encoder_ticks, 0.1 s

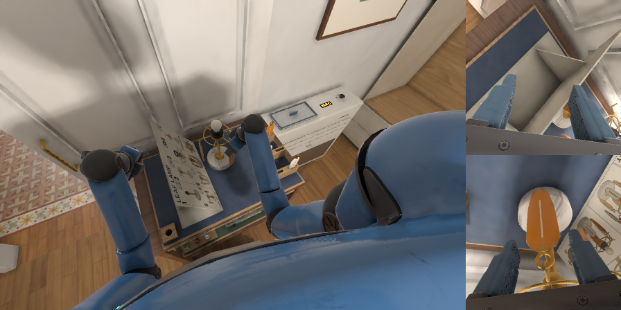R joints 6 7 115 12 -103 -29, 524 -217 1082, 34 17 -93, -46 89 0, 60. L joints -10 11 131 0 -109 -127, 524 136 1199, 54 -10 -84, 55 -71 44, 64. Torso joints 845. Base. Camera 95 -28 1757, 50 -22 -84, -40 -92 0
2118,2129,3351,2188,881,1723,60,1931,2170,3540,2047,811,602,64,845,0,0,2048

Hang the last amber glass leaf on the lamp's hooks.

2136,2136,3411,2166,809,1664,60,1931,2171,3540,2046,810,602,64,845,0,0,2048
